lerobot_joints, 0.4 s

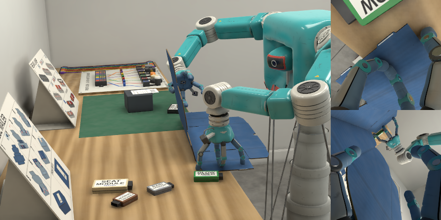R joints 72 62 -89 101 1 36 63, 436 -84 951, -5 97 -25, -13 25 96, 95, tips 0 -54 123, 54 0 123, 0 54 123, -56 0 123. L joints 43 61 -50 111 -108 90 57, 404 305 811, -2 0 -100, 100 6 -2, 123, tips 0 70 123, 4 0 120, 0 -67 123, -5 0 120. Torso joints 418. Base. Camera 713 1724 1372, -10 -96 -26, -99 12 -4
{"right_j1.pos": 71.6, "right_j2.pos": 61.7, "right_j3.pos": -88.6, "right_j4.pos": 101.4, "right_j5.pos": 1.0, "right_j6.pos": 36.0, "right_j7.pos": 62.5, "right_grip.pos": 76, "right_thumb_x.pos": 0.0, "right_thumb_y.pos": -54.3, "right_thumb_z.pos": 123.0, "right_index_x.pos": 54.4, "right_index_y.pos": 0.0, "right_index_z.pos": 123.4, "right_middle_x.pos": 0.0, "right_middle_y.pos": 54.5, "right_middle_z.pos": 123.4, "right_ring_x.pos": -55.8, "right_ring_y.pos": 0.0, "right_ring_z.pos": 122.6, "left_j1.pos": 43.5, "left_j2.pos": 61.4, "left_j3.pos": -50.2, "left_j4.pos": 111.3, "left_j5.pos": -108.5, "left_j6.pos": 89.6, "left_j7.pos": 56.7, "left_grip.pos": 98, "left_thumb_x.pos": 0.0, "left_thumb_y.pos": 69.6, "left_thumb_z.pos": 123.0, "left_index_x.pos": 3.6, "left_index_y.pos": 0.0, "left_index_z.pos": 119.6, "left_middle_x.pos": 0.0, "left_middle_y.pos": -66.8, "left_middle_z.pos": 122.7, "left_ring_x.pos": -5.0, "left_ring_y.pos": 0.0, "left_ring_z.pos": 119.7, "t1.pos": 417.6, "forward.pos": 0.0, "left.pos": 0.0, "turn_left.pos": 0.0}

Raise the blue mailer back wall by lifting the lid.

{"right_j1.pos": 76.3, "right_j2.pos": 66.4, "right_j3.pos": -95.5, "right_j4.pos": 113.6, "right_j5.pos": -15.4, "right_j6.pos": 25.7, "right_j7.pos": 53.3, "right_grip.pos": 76, "right_thumb_x.pos": 0.0, "right_thumb_y.pos": -54.5, "right_thumb_z.pos": 123.0, "right_index_x.pos": 54.8, "right_index_y.pos": 0.0, "right_index_z.pos": 123.5, "right_middle_x.pos": 0.0, "right_middle_y.pos": 54.8, "right_middle_z.pos": 123.5, "right_ring_x.pos": -51.5, "right_ring_y.pos": 0.0, "right_ring_z.pos": 122.7, "left_j1.pos": 42.8, "left_j2.pos": 60.8, "left_j3.pos": -51.0, "left_j4.pos": 110.2, "left_j5.pos": -109.2, "left_j6.pos": 88.8, "left_j7.pos": 56.2, "left_grip.pos": 98, "left_thumb_x.pos": 0.0, "left_thumb_y.pos": 69.6, "left_thumb_z.pos": 123.4, "left_index_x.pos": 1.4, "left_index_y.pos": 0.0, "left_index_z.pos": 119.7, "left_middle_x.pos": 0.0, "left_middle_y.pos": -64.7, "left_middle_z.pos": 123.9, "left_ring_x.pos": 0.2, "left_ring_y.pos": 0.0, "left_ring_z.pos": 119.8, "t1.pos": 417.0, "forward.pos": 0.1, "left.pos": 0.0, "turn_left.pos": 0.0}
